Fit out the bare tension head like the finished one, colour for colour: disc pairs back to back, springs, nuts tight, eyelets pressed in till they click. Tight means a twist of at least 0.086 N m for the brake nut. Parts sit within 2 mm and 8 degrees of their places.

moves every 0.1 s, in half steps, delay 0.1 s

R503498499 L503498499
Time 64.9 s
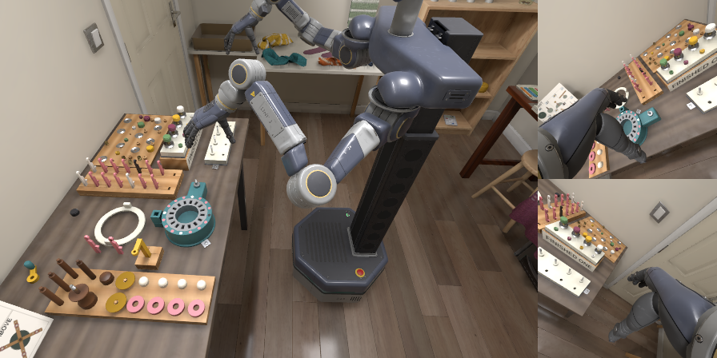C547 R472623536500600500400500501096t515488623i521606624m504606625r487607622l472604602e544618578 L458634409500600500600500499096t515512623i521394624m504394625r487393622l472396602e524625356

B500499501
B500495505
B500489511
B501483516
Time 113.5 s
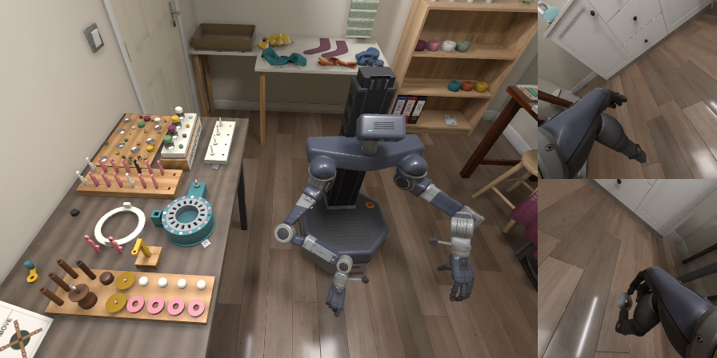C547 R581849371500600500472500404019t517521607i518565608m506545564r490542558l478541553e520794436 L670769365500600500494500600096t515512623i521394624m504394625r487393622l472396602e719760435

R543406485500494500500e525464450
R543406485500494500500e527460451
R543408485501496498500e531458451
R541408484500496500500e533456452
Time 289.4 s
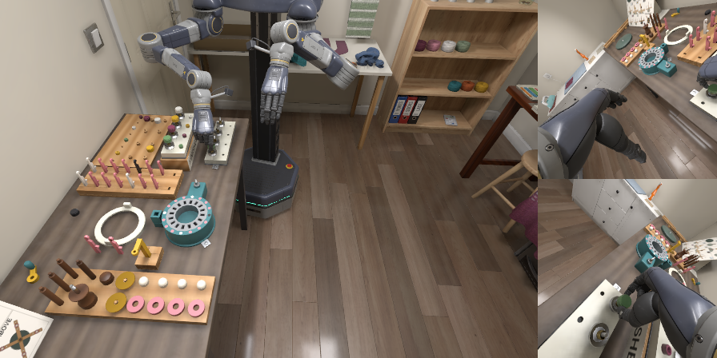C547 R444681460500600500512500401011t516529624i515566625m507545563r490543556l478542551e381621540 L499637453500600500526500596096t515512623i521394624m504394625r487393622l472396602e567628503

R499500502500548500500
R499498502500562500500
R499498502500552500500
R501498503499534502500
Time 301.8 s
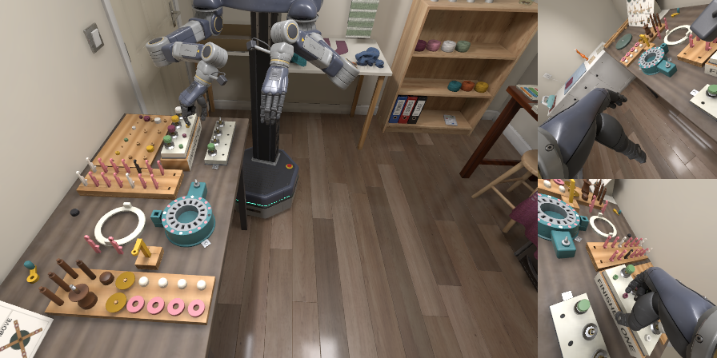C547 R429658471500600500418500443026t515519625i515575626m506544574r490540566l478539560e389621533 L499637453500600500526500596096t515512623i521394624m504394625r487393622l472396602e567628504

R417494564500488500500e417494580
R417494564502488501500e425502587
R415492563502488501500e433506593
R415492563501488498500e439510603
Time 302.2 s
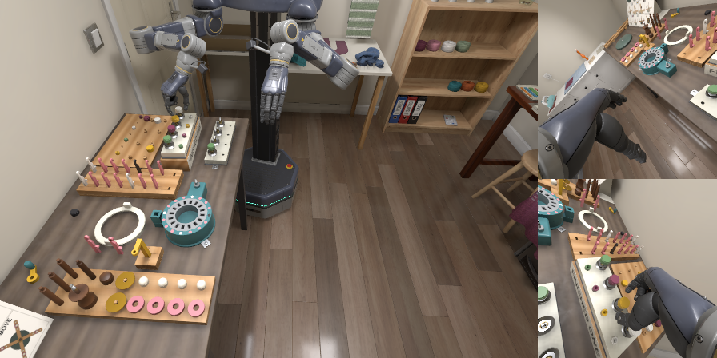C547 R410657485500600499424499436026t515519625i515575626m506544574r490540566l478539560e370617551 L499637453500600500526500596096t515512623i521394624m504394625r487393622l472396602e567628504

R414494565501488498500e448510611
R414492565500490500500e462510611
R417492564500490500500e471510614
R417494564500488500500e480514619
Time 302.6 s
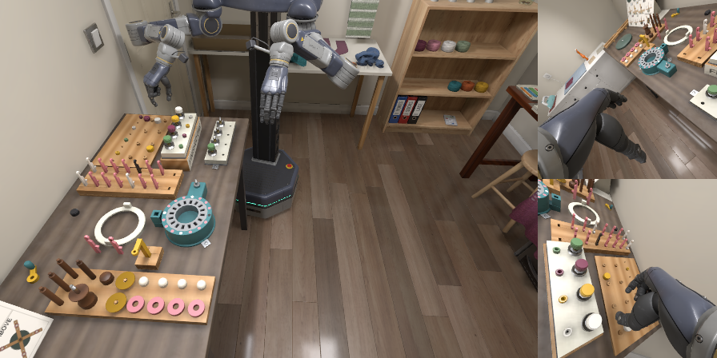C547 R391655498500600500430500429026t515519625i515575626m506544574r490540566l478539560e358620576 L499637453500600500526500596096t515512623i521394624m504394625r487393622l472396602e567627504

R415494563500488500500e493530613
R415496563499488502500
R418510562501488503500
R428532556502488501500
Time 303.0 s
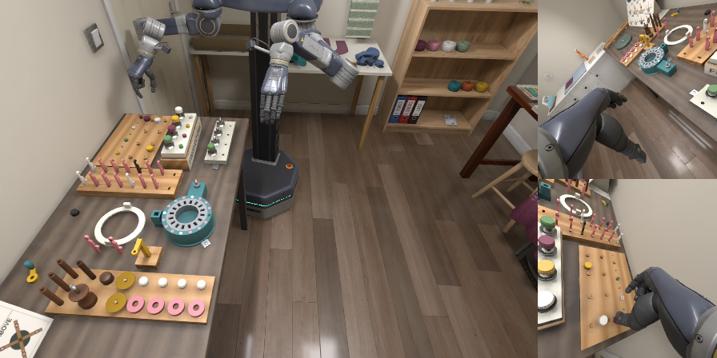C547 R372654512500600499437500423026t515519625i515575626m506544574r490540566l478539560e356625602 L499637453500600500526500596096t515512623i521394624m504394625r487393622l472396602e567628503

R451564539500488500500
R471588523500488500500e528554552
R488596509500490500500e527550531
R498590504500490500500e523546520
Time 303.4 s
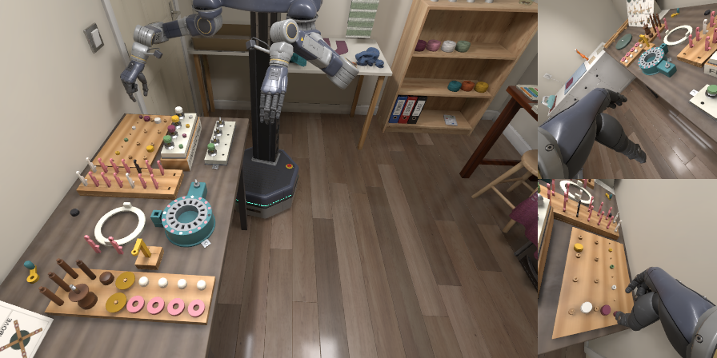C547 R360667521501600500444500417026t515519625i515575626m506544574r490540566l478539560e362636618 L499637453500600500526500596096t515512623i521394624m504394625r487393622l472396602e567628503

R504572502499492502500e519538511
R503550504499496502500
R502524501
R502506501
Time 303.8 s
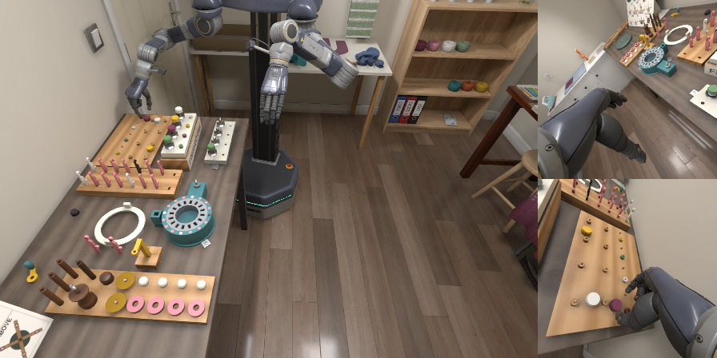C547 R360684521500600500449500414026t515519625i515575626m506544574r490540566l478539560e367644622 L499637453500600500526500596096t515512623i521394624m504394625r487393622l472396602e567628503

R502500501
hold
hold
R501516503
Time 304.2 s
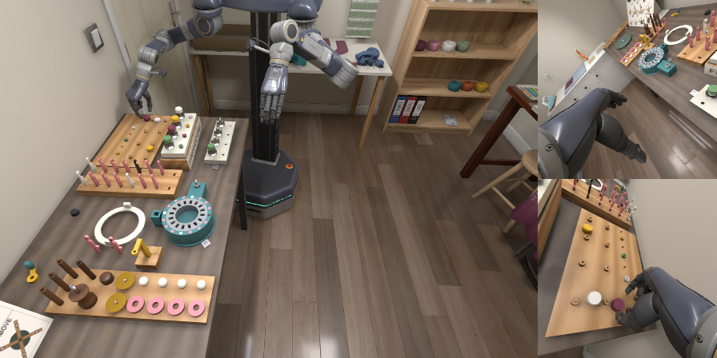C547 R360685521500600500449500414026t515519625i515575626m506544574r490540566l478539560e367645622 L499637453500600500526500596096t515512623i521394624m504394625r487393622l472396602e567628503

R503532504
R503532504
R502522501
R502512501
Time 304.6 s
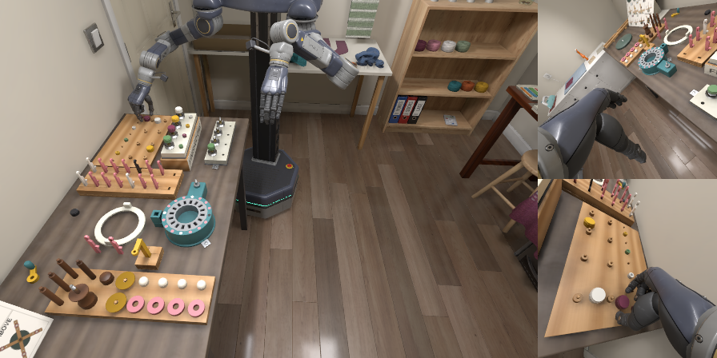C547 R360691521500600500449500414026t515519625i515575626m506544574r490540566l478539560e369648623 L499637453500600500526500596096t515512623i521394624m504394625r487393622l472396602e567628503

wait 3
Ri500500499
Rt500505500i500493500
Ri500494500
Rt500505500i500495500
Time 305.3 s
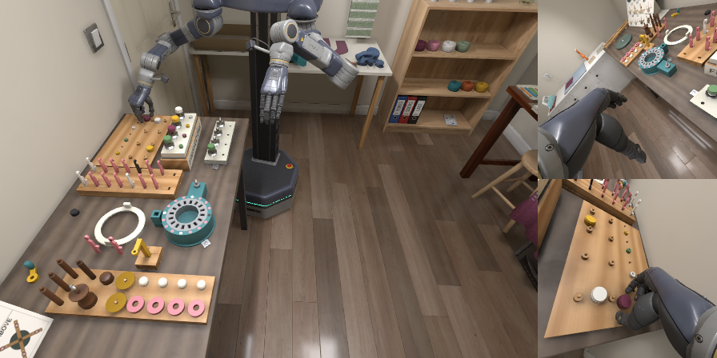C547 R360692521500600500449500414025t515519625i515574625m506544574r490540566l478539560e369649623 L499637453500600500526500596096t515512623i521394624m504394625r487393622l472396602e567628503

Rt500505500i500493500
Rt500504500
Rt500505500i500493500
Rt500505500i501491499
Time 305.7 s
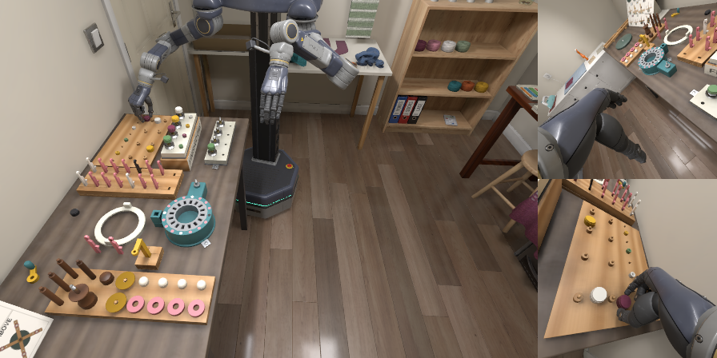C547 R360692521500600499449499414016t515526625i515569626m506544574r490540566l478539560e369649623 L499637453500600500526500596096t515512623i521394624m504394625r487393622l472396602e567628503

Rt500505500i501491499
Rt500504499i501492498
Rt501510497i502488496m500500498r500501498l501501498
Rt501515495i502483494m500500497r500500497
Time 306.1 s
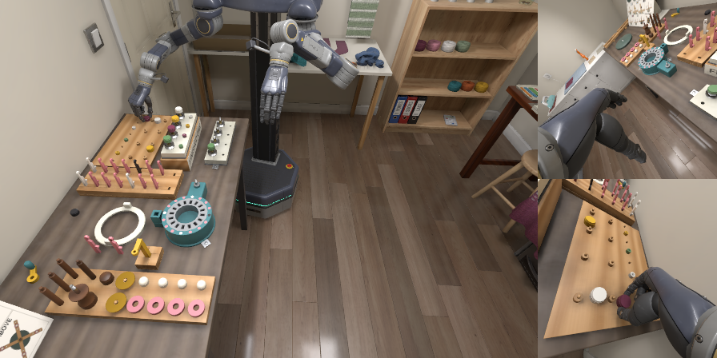C547 R360692521500600499449499414012t515527625i515566627m506544574r490540566l478539560e369649623 L499637453500600500526500596096t515512623i521394624m504394625r487393622l472396602e567628503

Rt501516495i502484495m500500497l501501497
R502494501m500500497r500500497
R502486501t501515496m500500497r500500497l501500498
R500472500m500500497r500500497l500500498
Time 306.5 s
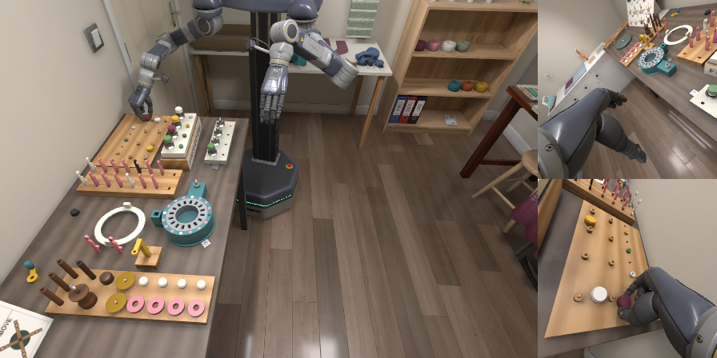C547 R360692521500600500449500414011t515528624i515564626m506544571r490540563l479540557e369649623 L499637453500600500526500596096t515512623i521394624m504394625r487393622l472396602e567628503

R499454502e483470493
R501432503500498500500m500500497r500501497l500500498
R502410501500496500500
R505400498500490500500t502515496m500500497r500501497l500501498
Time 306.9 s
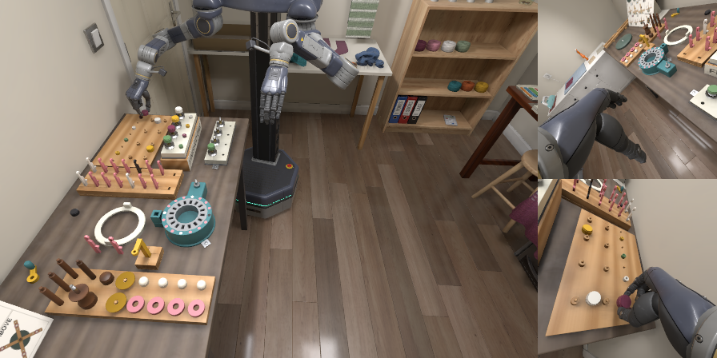C547 R360682521500600500449500414012t515528624i515564626m506544567r490540559l479540554e366643622 L499637453500600500526500596096t515512623i521394624m504394625r487393622l472396602e567628503

R511396497500480500500e475440487
R530408487500474500500m500501497r500501498l500501498e476442478
R557428472500474500500e476454457
R577456460500474500500e478470445
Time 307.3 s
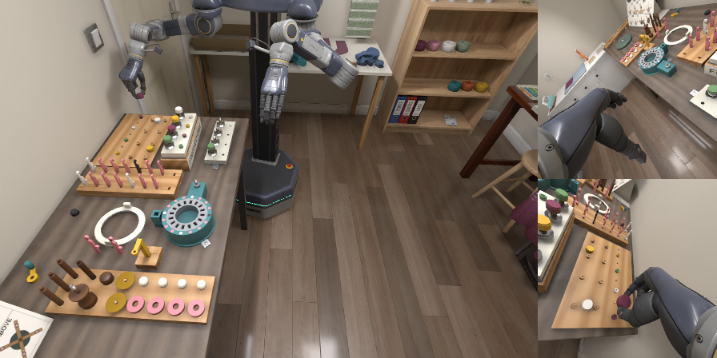C547 R363661519500600500461500408012t516528624i515564626m506544564r490541557l478541552e361631619 L499637453500600500526500596096t515512623i521394624m504394625r487393622l472396602e567628503

R590482453500474500500t501515496r500502499
R595496452500474500500
R594502454500474500500e490492424
R592502453500474500500e494490419
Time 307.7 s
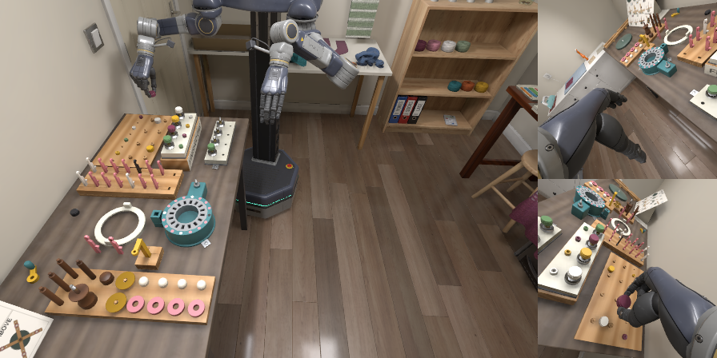C547 R379655511500600500478500402012t516528624i515564626m506545563r490543556l478541551e357627605 L499637453500600500526500596096t515512623i521394624m504394625r487393622l472396602e567628503

R593502451498474499500e500492418
R595502452499474497500
R594502454500474500500
R592502453500474500500
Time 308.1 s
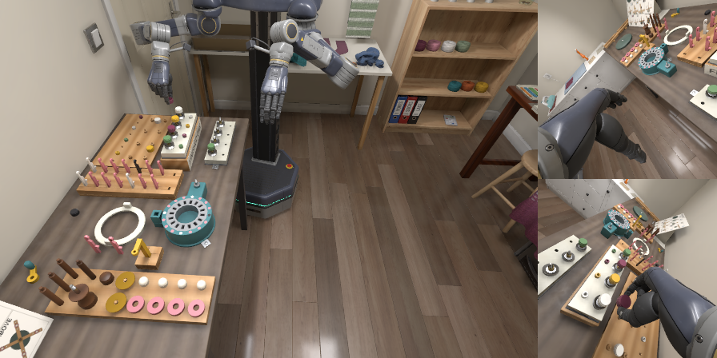C547 R399656500500600500498500400012t516528624i515564626m506545563r490543555l478541551e357625586 L499637453500600500526500596096t515512623i521394624m504394625r487393622l472396602e567627504

R592502453498474499500e522492414
R594502454498472499500e528490415
R592500453500472500500e536496415
R592508453500474500500e544504417
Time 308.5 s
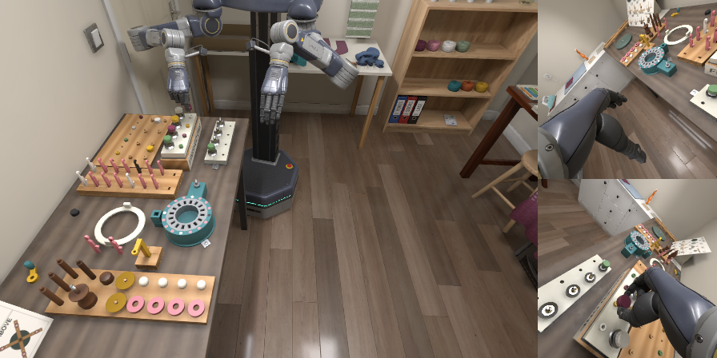C547 R423656488500600500521500402012t516528624i515564626m506545563r490543555l478541551e362623567 L499637453500600500526500596096t515512623i521394624m504394625r487393622l472396602e567628503

R588526457498474499500e543508430
R569550465498474499500
R545572477498476499500
R522578489498480499500
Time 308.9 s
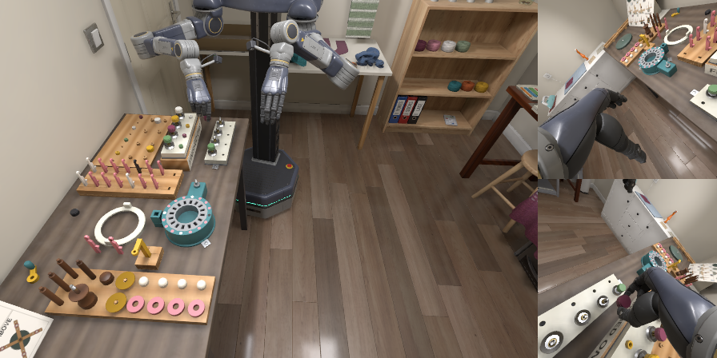C547 R441662478500600501540501408012t516528624i515564626m506545563r490543555l478541551e371625551 L499637453500600500526500596096t515512623i521394624m504394625r487393622l472396602e567628503

R505566498498484499500
R501542503498490499500
R500518504
R499504502
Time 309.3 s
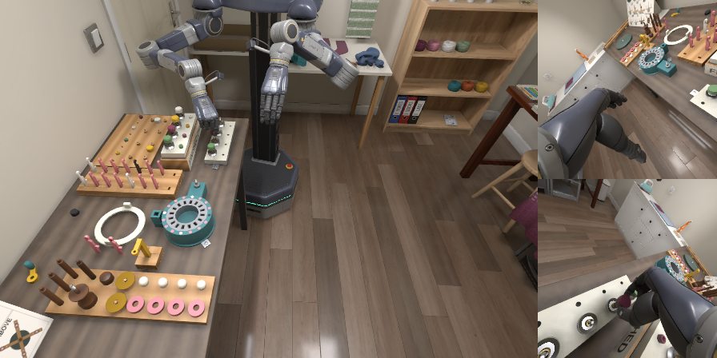C547 R444677476500600500551500414012t516528624i515564626m506545563r490543555l478541551e373634551 L499637453500600500526500596096t515512623i521394624m504394625r487393622l472396602e567628503

hold
R499498502
hold
hold
R501504503e501496498
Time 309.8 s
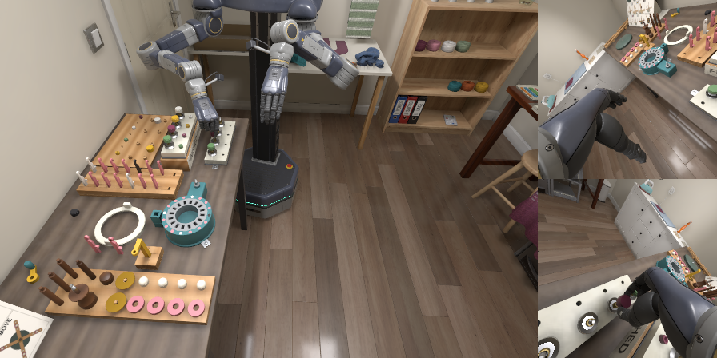C547 R444677476500600500551500414012t516528624i515564626m506545563r490543555l478541551e373635552 L499637453500600500526500596096t515512623i521394624m504394625r487393622l472396602e567628503

R501510503
R499514502
R499516502500502500500
R499510502500514500500
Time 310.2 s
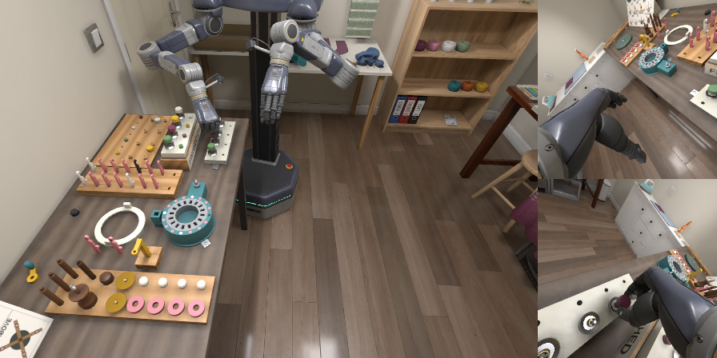C547 R444680476500600500551500414012t516528624i515564626m506545563r490543555l478541551e373635552 L499637453500600500526500596096t515512623i521394624m504394625r487393622l472396602e567628504

R501502503500528500500
R501500503500548500500
R501500503500562500500e521500475
R501498503500552500500
